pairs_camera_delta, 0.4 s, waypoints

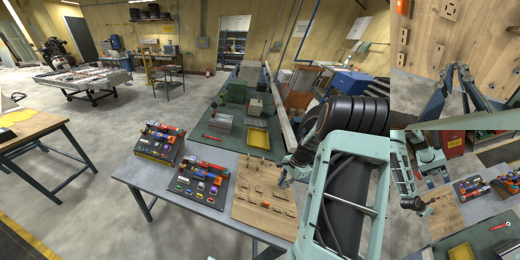R 466 291 693, 0 80 59, -24 -58 78, 12. Base. Camera 691, 0 -81 -59

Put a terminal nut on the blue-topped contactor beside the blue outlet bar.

position x=-143 y=-36 z=+2 rotation rx=-0.3 ry=-10.6 rz=-7.4 grip=-12 | base forward=+0 left=+0 turn_left=+0.0
